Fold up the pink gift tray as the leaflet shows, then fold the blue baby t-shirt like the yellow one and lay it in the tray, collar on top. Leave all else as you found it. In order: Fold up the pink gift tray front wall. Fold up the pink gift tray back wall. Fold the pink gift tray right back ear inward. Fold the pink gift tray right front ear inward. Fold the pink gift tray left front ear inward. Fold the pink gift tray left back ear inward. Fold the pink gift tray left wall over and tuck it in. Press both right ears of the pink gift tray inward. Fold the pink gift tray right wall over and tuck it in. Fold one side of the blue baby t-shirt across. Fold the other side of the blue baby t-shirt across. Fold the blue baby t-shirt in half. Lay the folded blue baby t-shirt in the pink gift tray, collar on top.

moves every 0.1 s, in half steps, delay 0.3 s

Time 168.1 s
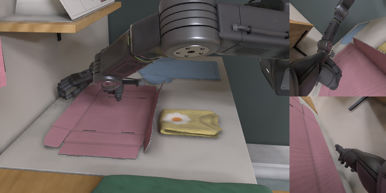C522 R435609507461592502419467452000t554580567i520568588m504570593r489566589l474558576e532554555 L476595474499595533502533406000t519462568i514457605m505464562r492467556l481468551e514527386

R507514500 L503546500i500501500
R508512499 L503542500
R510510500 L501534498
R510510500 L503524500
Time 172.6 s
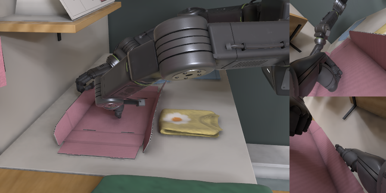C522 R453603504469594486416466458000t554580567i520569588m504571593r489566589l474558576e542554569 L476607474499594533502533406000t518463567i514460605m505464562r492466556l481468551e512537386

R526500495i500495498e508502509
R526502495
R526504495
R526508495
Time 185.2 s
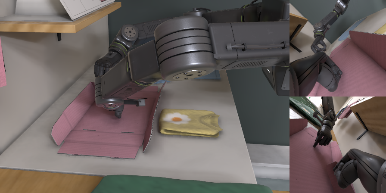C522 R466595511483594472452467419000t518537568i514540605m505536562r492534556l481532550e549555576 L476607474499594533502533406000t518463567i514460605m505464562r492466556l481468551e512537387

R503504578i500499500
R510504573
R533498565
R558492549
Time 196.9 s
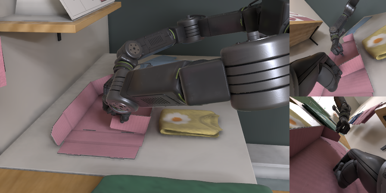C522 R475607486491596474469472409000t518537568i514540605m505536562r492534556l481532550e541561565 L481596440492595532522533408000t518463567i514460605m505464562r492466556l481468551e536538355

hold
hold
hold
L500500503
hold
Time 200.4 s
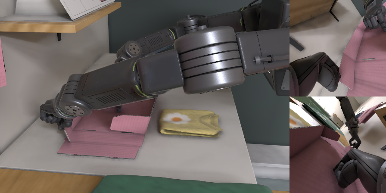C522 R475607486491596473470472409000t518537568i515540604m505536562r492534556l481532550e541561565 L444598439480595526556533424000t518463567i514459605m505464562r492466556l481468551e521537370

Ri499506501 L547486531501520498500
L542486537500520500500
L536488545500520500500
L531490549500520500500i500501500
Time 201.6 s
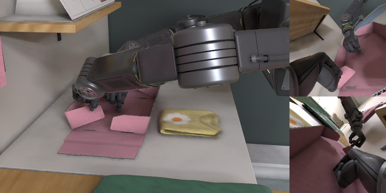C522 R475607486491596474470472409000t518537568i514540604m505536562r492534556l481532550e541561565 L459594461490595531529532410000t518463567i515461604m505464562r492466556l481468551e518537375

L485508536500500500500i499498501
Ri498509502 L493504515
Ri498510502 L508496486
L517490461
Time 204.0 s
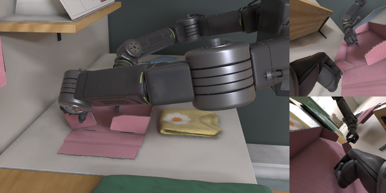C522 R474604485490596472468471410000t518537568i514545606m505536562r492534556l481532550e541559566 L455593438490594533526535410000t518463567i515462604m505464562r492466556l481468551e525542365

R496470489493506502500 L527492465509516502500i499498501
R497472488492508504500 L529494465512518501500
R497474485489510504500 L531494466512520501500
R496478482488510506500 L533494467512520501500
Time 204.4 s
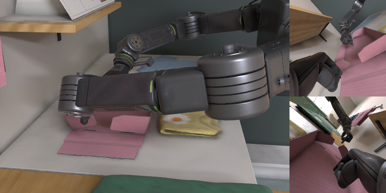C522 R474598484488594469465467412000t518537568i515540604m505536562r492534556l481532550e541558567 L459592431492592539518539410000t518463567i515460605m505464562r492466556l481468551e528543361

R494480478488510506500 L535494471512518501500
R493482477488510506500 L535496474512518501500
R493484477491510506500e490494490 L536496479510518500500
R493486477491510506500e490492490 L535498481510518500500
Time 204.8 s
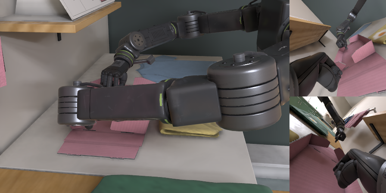C522 R472594480483592465461461417000t518537568i515540604m505536562r492534556l481532550e541557567 L464591426496589546508546411000t518463567i514460604m505464562r492466556l481468551e532546358

R493490477491508506500e490492490 L534498485510516500500
R493492477492508504500e490500487 L531498489510514500500
R496496482493506502500e491502488 L526498492507510500500
Re495500494 L518500496
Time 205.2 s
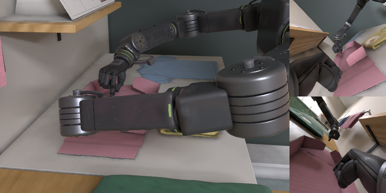C522 R470592476479589461458455421000t518537568i515540604m505536562r492534556l481532550e540556566 L470591423500586551500551414000t518463567i514460604m505464562r492466556l481468551e534547356

R501498496 L508498499501504498500
L504498501
R502498501
L502498501500500500500
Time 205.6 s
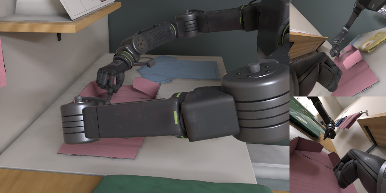C522 R470592474477588459457453423000t518537568i515540604m505536562r492534556l481532550e539555565 L472591422502585553496553415000t518463567i514460604m505464562r492466556l481468551e535548355

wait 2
R503498502 L503498502
R505498504
hold
L504498501
hold
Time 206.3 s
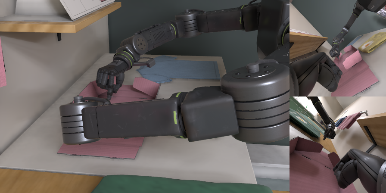C522 R469592474477588459457453423000t518537568i515540604m505536562r492534556l481532550e539555565 L472591422502585553496553415000t518463567i514460604m505464562r492466556l481468551e535548355

hold
hold
hold
Rt499500505i499507502m500500503
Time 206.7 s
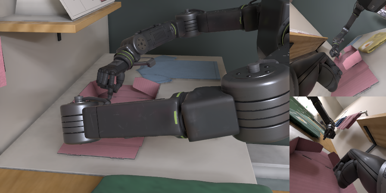C522 R470592475477588459457453423000t518537568i515540604m505536562r492534556l481532550e539555565 L473591422502585553496553415000t518463567i514460604m505464562r492466556l481468551e535548355

Rt498495521i498522504m499503517r500499509l500499504
Rt496476535i500535503m498521536r499508532l500500520
Rt496457530i502540498m498541538r498532545l498519538
Rt497460516i503526497m499549525r498554536l494548534
Rt498472502i504517496m500531509r499549516l495552517
Rm500518500r500525502l497538498
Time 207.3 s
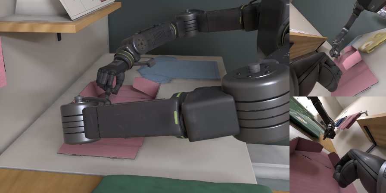C522 R470592474477588459457453423016t515526596i514566608m504545590r491534576l482530562e539555565 L473591422502585553496553415000t518463567i514460604m505464562r492466556l481468551e535548355

Rr500511498l500515495
Rl501505498
Lt500500505i499494502m500500502
Rl500501499 Lt499504521i499480504m500499514r500501508l500501502
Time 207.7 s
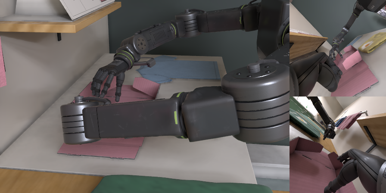C522 R470592474477588459457453423081t512491604i518584606m503587606r490586603l476583588e539555565 L473591422502585553496553415000t518463567i514460604m505464562r492466556l481468551e535548355

Rl500502499 Lt497523535i500463503m499483534r499494529l501502517
Lt495543531i503459499m498462540r498472544l498484536
Lt496541517i504472497m499453528r498449537l494455536
Lt498528502i503482496m500465510r499453519l494445518
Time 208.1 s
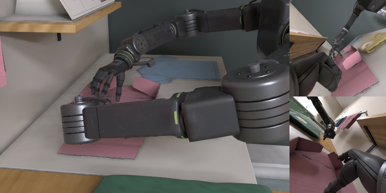C522 R470592474477588459457453423081t512490603i518585606m503589605r490590602l477586587e539555565 L473591422502585553496553415002t517467587i513442608m505463578r491468566l482470555e535548355

Lt499512497m500478500r499468503l497462502
Lm500490499r500486498l501484495
Lt500503499l501495498
Lr500497499l500495497
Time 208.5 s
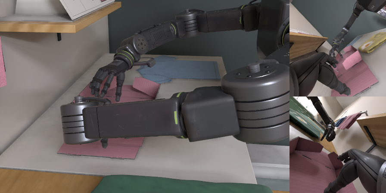C522 R470592474477588459457453423081t512490603i518585606m503589605r490590602l477588586e539555565 L473591422502585553496553415080t513508604i517413605m503416606r490416604l476419589e535548355

Ll500497498
hold
Ll500498499
hold
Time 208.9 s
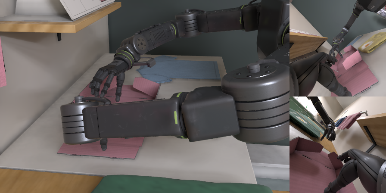C522 R470592474477588459457453423081t512490603i518585606m503589605r490590602l477588586e539555565 L473591422502585553496553415080t513511603i517411604m503410605r490410602l477413587e535548355

hold
hold
hold
hold
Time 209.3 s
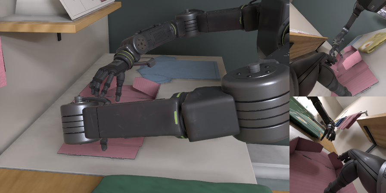C522 R470592474477588459457453423081t512490603i518585606m503589605r490590602l477588586e539555565 L473591422502585553496553415080t513511603i517411604m503410605r489410602l477412586e535548355

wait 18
Lt501492502
Lt502488502
Lt502482503
Lt502483502
Lt502484501
Lt502483500
Lt502483499
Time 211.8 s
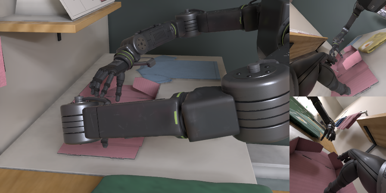C522 R470592474477588459457453423081t512490603i518585606m503589605r490590602l477588586e539555565 L473591422502585553496553415074t515497606i517411604m503410605r489410602l477412586e535548355

Lt502487498
hold
Lt500497499
Lt500499500
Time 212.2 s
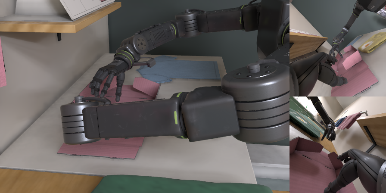C522 R470592474477588459457453423081t512490603i518585606m503589605r490590602l477588586e539555565 L473591422502585553496553415054t517477606i517411604m503410605r489410602l477412586e535548355

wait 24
R499494494t500509501i500497500m500494500r500495500l500496502 L501502498
R496490489t500515501i500492500m500489500r500489500l500492504 L500504497
R491486483t500515501i500491500m500487501r500488500l500492504 L499506494
R489484482t500512500m500488500r500488500 L498506493500502500500
R487484478t500512500i500493499m500488500r500488500l500493503 L499508492
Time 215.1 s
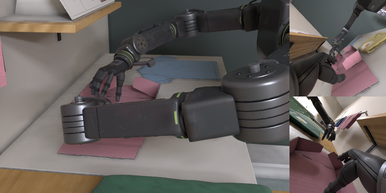C522 R469591474477588459457453423073t512498604i518581607m503584605r490585602l477584588e538555564 L473591422502585553496553415049t518472605i517411604m503410605r489410602l477412586e535548355

R487486475t500513500i500491500m500488500r500488500l500489502 L499510492
R485486473t500511500i500490500m500488500r500488500l500485501 L499510492
R486486472t500504500i500489500m500493500r500490500l500488500 L499510494500502500500
R483488472t500503500i500495500m500495500r500495500l500495500 L499512494
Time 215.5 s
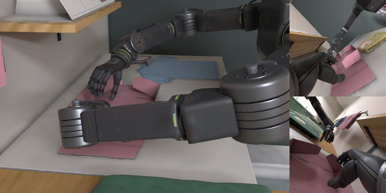C522 R467589471477588459457453423048t512511605i518572606m503571605r490571602l476577591e536554561 L472592420503585553496553415049t518472605i517411604m503410605r489410602l477412586e535548356

R483488472t500499500i500497500m500499500r500496500l500496500 L499512494502502501500
R483490469t501505499i500497499m500498500 L499512494
R483492469t500501500m500498500l500499500 L499512494
R483494467t500505499i500496499l500499500 L500512497500502500500
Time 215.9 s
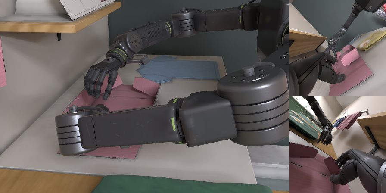C522 R464587465477588459457453423030t512518605i518562606m503561605r490560602l476563592e533553556 L471595419503584554495554416049t518472605i517411604m503410605r489410602l477412586e534550357

R481494468t501510498i500493499m500497499 L500512497
R481496468t500499500i500500501m500499500 L501512498500502500500
R483498467 L501514498
R482500464 L502514501500502500500
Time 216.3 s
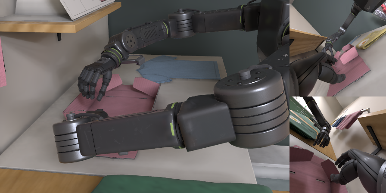C522 R461587460478588459457453423025t513522604i518558605m503559605r490559602l476561592e530553550 L471597418504584554494554416049t518472605i517411604m503410605r489410602l477412586e533551358

R481502463i500501500e485502453 L502514501500502500500
R483506467 L502512501500502500500
R488508473 L503512502500502500500
R492512484 L502512504500504500500
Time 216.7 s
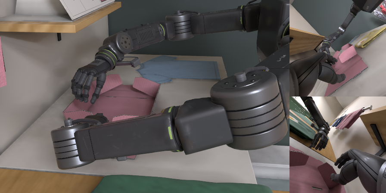C522 R457587454477588459457453423026t513520604i518558606m503558605r490559602l476561592e527554543 L471599418504584554494554416049t518472605i517411604m503410605r489410602l477412586e532552358

R498514493 L502512504
R501520498 L504510505
R502524501 L504510505500502500500
R503526502 L504508505
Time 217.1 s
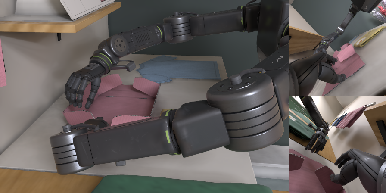C522 R455589450477588459457453423026t513520604i518558606m503558605r490559602l476561592e526555539 L471602418505584554492555417049t518472605i517411604m503410605r489410602l477412586e531553360

R503526502 L504508505499502502500
R503520502 L502504504499502502500
hold
hold
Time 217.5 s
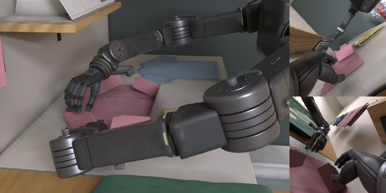C522 R455593450477588459457453423026t512520604i518558606m503558605r490559602l476561592e527559538 L471604418506584554491555417049t518472605i517411604m503410605r489410602l477412586e531554360

hold
hold
Rt500505500i500494500m500495500r500495500l500495500
hold
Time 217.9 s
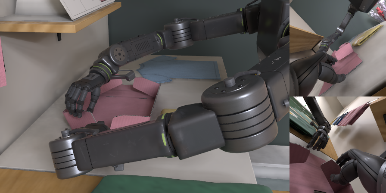C522 R455595450477588459457453423026t512520604i518558606m503558605r490559602l476561592e527560538 L471604419506584554491554417049t518472605i517411604m503410605r489410602l477412586e530554361

Ri500494500m500495500r500495500l501495500
Rt500504500i500494500m500495500r500495500l501494500
Rt500503500i500494500m500495500r500495500l500495500
Rt500504500i500493500m500495500r500495500l500495500
Rt500504500i500493499m500494499r500494500l500495500
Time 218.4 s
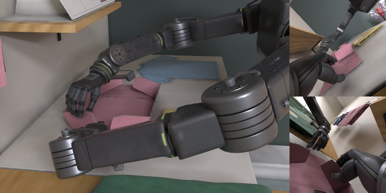C522 R455595450477588459457453423015t513525604i518552606m503553605r490553602l477555592e527560538 L471604419506584554491554417049t518472605i517411604m503410605r489410602l477412586e530554361

Rt500504500i500494499m500494500r500495500l500495500
Rt500499500i500498499m500495500r500494500l500495500
Rt500504499i500497499m500501500r500499499l500493500
Rt501511497i499494498m500500499r500497499
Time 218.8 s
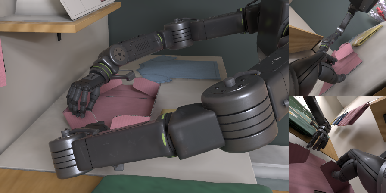C522 R455594450477588459457453423005t513527605i518545606m503545605r490547603l477547592e527560538 L471604419506584554491554417049t518472605i517411604m503410605r489410602l477412586e530554361

Rt502518494i499492497m500498498r500497498
Rt502519493i499490496
Rt502519493i499489496m500496498r501496498l500499500
hold
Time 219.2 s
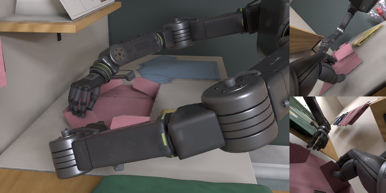C522 R455595450477588459457453423003t512529604i518544605m503545605r489546603l476542592e527560538 L471604419506584554491554417049t518472605i517411604m503410605r489410602l477412586e530554361

hold
Ri499491496
hold
hold
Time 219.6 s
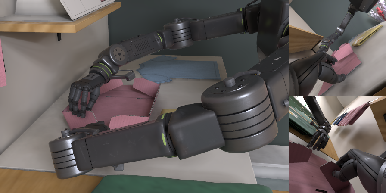C522 R454595450477589459457454423002t512529604i517543605m503544604r490546603l476541592e527559538 L471604419506584554491554417049t518472605i517411604m503410605r489410602l477412586e530554361

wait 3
R504496501 L503500502
R503492502
R503486502 L503502502
R502482504t504519493i500492497 L503502502
R504480505 L502502504
R504480505 L502502504
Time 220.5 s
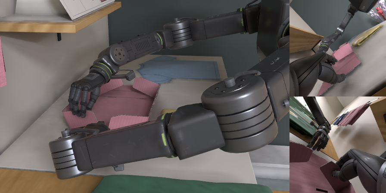C522 R455594450477589459457454423001t511529604i517542605m503544604r490546603l476541592e527559538 L471605419506584554491554417049t518472605i517411604m503410605r489410602l477412586e530554361

R504480505 L504502505
R504482505 L504502505
R505486504
L503500502
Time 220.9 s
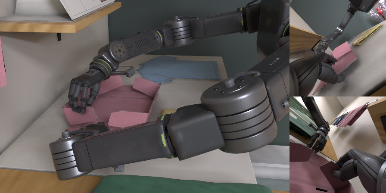C522 R455591451477589459457454423001t512530604i518542605m503544604r490546602l476541592e526557539 L471605419506584554491554417049t518472605i517411604m503410605r489410602l477412586e530555361

hold
hold
L504498508
L505498514
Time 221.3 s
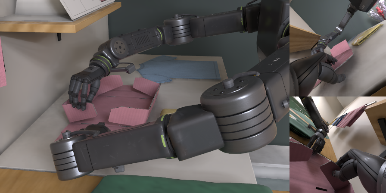C522 R455589451477589459457454423001t512530604i518542605m503544604r490546602l476541592e526556539 L471606419506584554491554417049t518472605i517411604m503410605r489410602l477412586e530555361

L504498521
L506498525
L507498528
R502498501499502502500 L507498528
R503504500 L506498525
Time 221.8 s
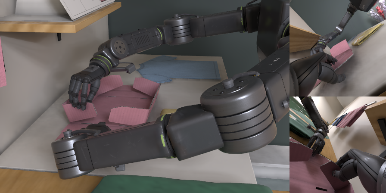C522 R455589451477589459457454423001t512530604i518542605m503544604r490546602l476541592e526556539 L471606421506584554491554416049t518472605i517411604m503410605r489410602l477412586e530555361

R503510500 L506498522
R504516498 L503498515
R502516497 L503498510t500499499
R501514498 Lt499499499
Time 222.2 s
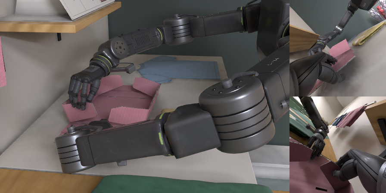C522 R455590451477588459456453423001t512530604i518542605m503544604r490546602l476541592e526557539 L472606426506584554490554416049t518472605i517411604m503410605r489410602l477412586e530555362

R503510500 Lt498500499
R503506500 Lt498499499
Lt499497499
Lt499493498
